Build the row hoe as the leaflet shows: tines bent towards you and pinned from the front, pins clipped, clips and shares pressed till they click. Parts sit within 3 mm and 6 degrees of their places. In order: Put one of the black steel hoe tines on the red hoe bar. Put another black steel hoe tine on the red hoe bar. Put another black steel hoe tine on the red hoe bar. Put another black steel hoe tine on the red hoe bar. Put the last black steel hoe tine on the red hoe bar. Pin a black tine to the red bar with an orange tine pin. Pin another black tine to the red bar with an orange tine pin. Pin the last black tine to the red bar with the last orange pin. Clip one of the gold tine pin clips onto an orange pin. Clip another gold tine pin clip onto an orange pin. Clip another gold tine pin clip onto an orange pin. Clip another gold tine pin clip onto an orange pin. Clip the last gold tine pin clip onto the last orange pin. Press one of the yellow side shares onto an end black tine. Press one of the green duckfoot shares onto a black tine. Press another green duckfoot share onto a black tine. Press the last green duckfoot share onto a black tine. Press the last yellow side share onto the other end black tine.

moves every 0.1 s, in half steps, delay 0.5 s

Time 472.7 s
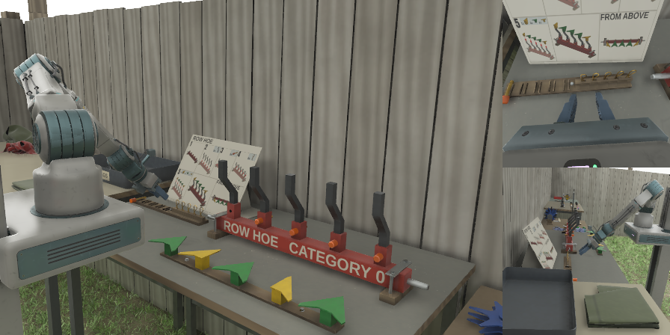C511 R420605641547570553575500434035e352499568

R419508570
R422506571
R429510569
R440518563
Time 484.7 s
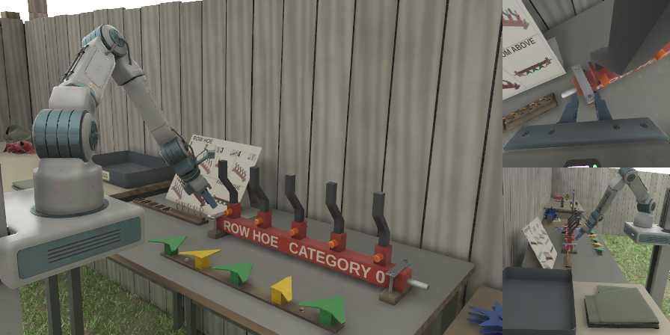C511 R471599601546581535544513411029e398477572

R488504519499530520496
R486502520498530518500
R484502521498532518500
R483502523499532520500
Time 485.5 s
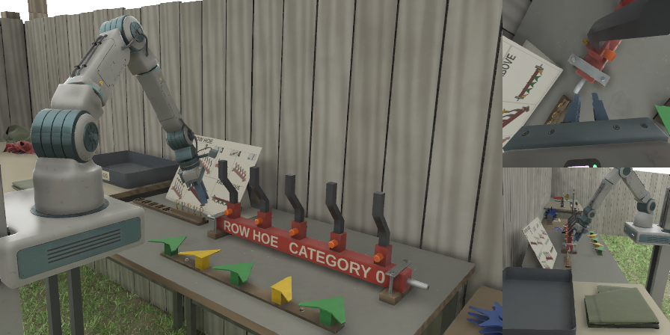C511 R464600610532594513493517402021e413472567

R490500519500520513500
R495498508500510506500
hold
hold
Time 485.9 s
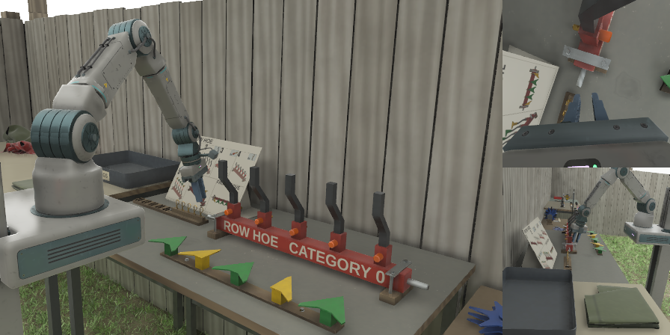C511 R460600616521598506467512406021e418474568

R500500500
B503500500
B513500500
B526500501
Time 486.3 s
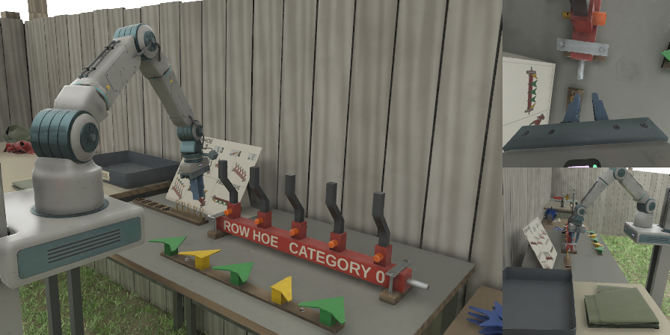C511 R458600619512599503453508412021e420476568

B533500501
B528500500
hold
hold
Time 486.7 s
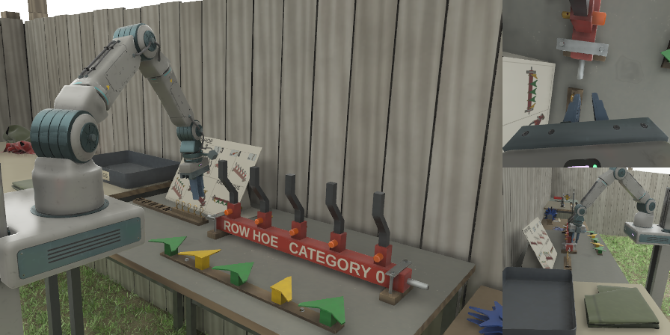C511 R458600620513599503453508412021e420476569

hold
hold
hold
hold
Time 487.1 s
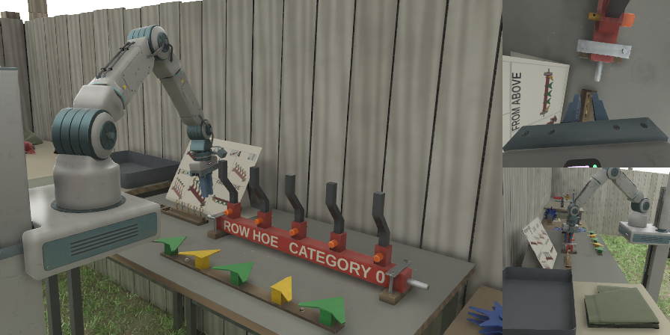C511 R466600629512599502453508412021e428476578

hold
R492500503500506504500
R485500506499514509500
R479498508500522511500
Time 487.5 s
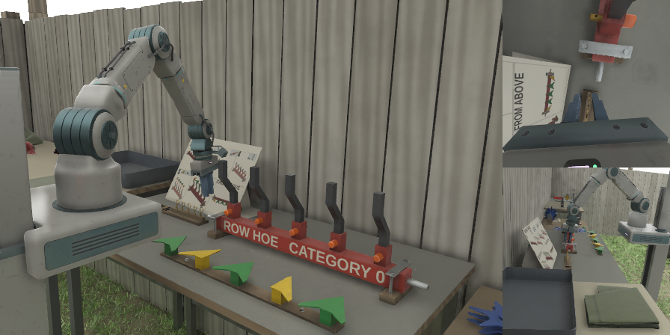C511 R466600629513599503453508412021e428476578

R476500509499524513500
R476506509498522511500
R477514506499516509500
R482522504500510506500
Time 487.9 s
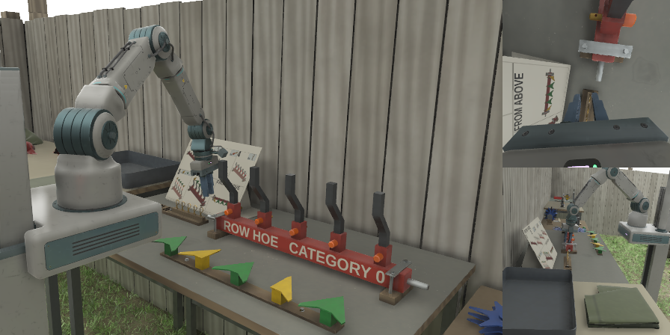C511 R465600629511599502451508413021e428476578

R494526502
R500520500
R500510500
R499504498
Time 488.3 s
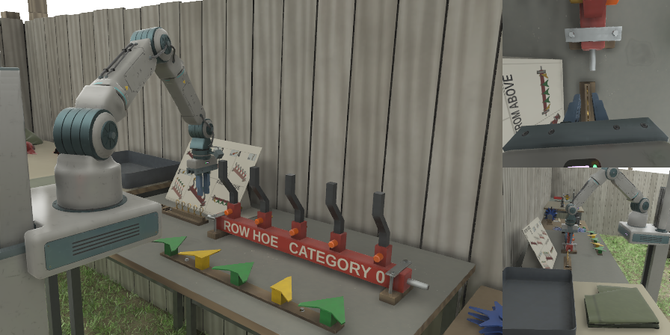C511 R460600631503600500437502422021e429478579

hold
hold
hold
R500500500
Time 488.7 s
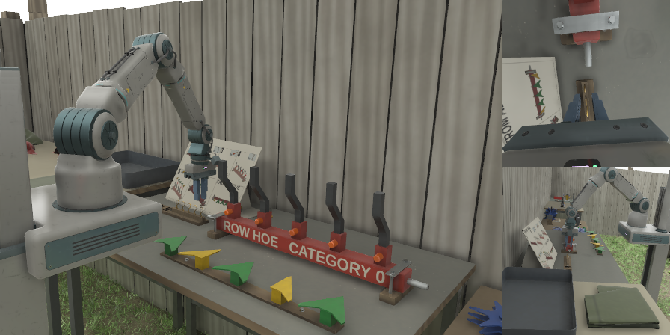C511 R458605632500600500434500425021e430481581

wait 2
R504516500
R509532501
R509538501
R504532500
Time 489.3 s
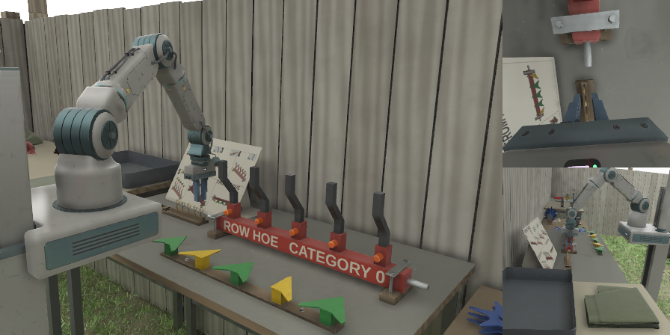C511 R458606632500600500434500425021e430481581

R499520498
hold
R500500500
hold
